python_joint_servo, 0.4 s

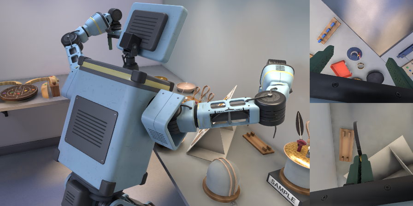R joints 144 65 -107 83 100 -100 -58, 511 -483 261, 1 0 -100, -97 25 -1, 3. L joints 168 59 -112 82 113 -115 24, 455 436 422, 0 0 -100, 0 100 0, 110. Torso joints 410. Base. Camera -589 -666 774, 71 54 -44, 61 -79 1
right.servo_j([2.521, 1.137, -1.869, 1.453, 1.749, -1.739, -1.012])
right.gripper.move(0.003)
left.servo_j([2.925, 1.026, -1.960, 1.440, 1.972, -2.011, 0.416])
left.gripper.move(0.110)
torso.move(0.410)
base.move(0.000, 0.000, 0.000)

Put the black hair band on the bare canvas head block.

right.servo_j([2.522, 1.136, -1.869, 1.455, 1.749, -1.739, -1.010])
right.gripper.move(0.000)
left.servo_j([2.924, 1.028, -1.961, 1.439, 1.971, -2.011, 0.413])
base.move(-0.002, 0.032, -0.077)
